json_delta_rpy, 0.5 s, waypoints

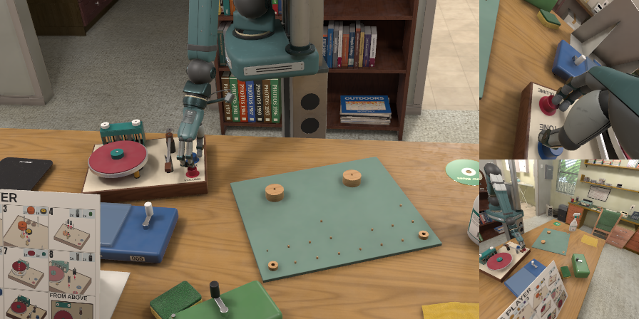R 281 444 76, 1 5 -100, 49 87 5, 42, tips 15 17 124, 24 74 123, 6 74 124. Base. Camera 214 1697 924, -4 -82 -57, -99 9 -6

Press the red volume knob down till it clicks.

{"arm": {"position": {"x": 1.2, "y": 2.1, "z": -2.7}, "rotation": {"roll": 0.4, "pitch": -0.2, "yaw": -0.1}, "grip": 0.49, "thumb": {"thumb_x": 0.1, "thumb_y": -0.2, "thumb_z": 0.0}, "index": {"index_x": 0.9, "index_y": 5.4, "index_z": 3.9}, "middle": {"middle_x": 0.8, "middle_y": 4.2, "middle_z": 2.1}}}
